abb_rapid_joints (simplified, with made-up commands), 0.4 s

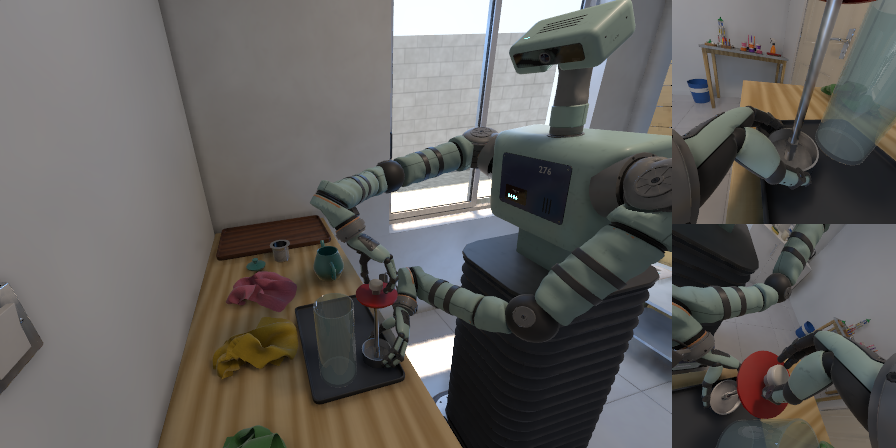R joints 84 17 -57 53 144 -108 -45, 494 47 216, 0 1 -100, -64 77 1, 38, tips 13 14 105, 18 64 105, 3 65 106. L joints 41 -1 -61 69 28 -142 -131, 493 46 25, 81 9 -58, 11 -99 0, 63, tips 13 -3 105, 17 -78 105, 3 -79 105. Torso joints 287. Base. Camera 690 563 592, -20 -90 -39, -97 24 -6
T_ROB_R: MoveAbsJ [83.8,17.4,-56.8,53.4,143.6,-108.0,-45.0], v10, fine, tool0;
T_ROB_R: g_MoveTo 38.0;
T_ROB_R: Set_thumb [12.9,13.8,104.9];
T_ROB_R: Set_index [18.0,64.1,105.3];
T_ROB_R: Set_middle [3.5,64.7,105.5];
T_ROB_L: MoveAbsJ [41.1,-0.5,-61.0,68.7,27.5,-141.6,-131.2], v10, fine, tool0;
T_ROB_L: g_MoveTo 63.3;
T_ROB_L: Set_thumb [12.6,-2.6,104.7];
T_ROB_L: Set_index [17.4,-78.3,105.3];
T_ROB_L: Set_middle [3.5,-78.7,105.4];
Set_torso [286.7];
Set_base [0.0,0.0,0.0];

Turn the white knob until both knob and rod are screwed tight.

T_ROB_R: MoveAbsJ [87.4,11.5,-57.0,41.8,150.7,-121.7,-52.7], v150, fine, tool0;
T_ROB_R: Set_thumb [13.0,13.9,104.9];
T_ROB_R: Set_index [18.0,64.2,105.3];
T_ROB_L: g_MoveTo 48.7;
T_ROB_L: Set_thumb [13.7,-27.3,102.5];
T_ROB_L: Set_index [16.8,-65.5,105.7];
T_ROB_L: Set_middle [3.4,-68.2,104.2];
Set_base [-0.1,0.1,0.0];
